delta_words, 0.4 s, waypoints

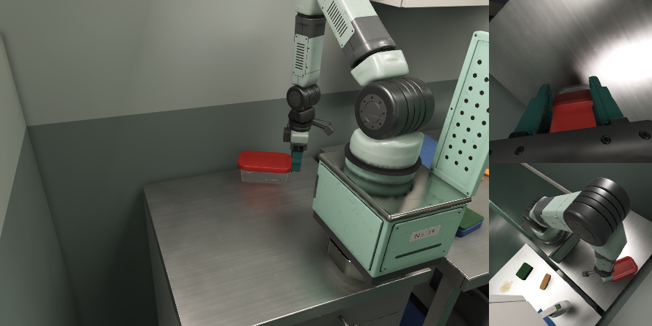R 181 602 1044, 1 100 5, -9 5 -99, 49. Camera 1541, 2 50 86, 100 -3 0

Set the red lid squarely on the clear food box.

R right 1 down 1 away 1 tipnear 3 close 10
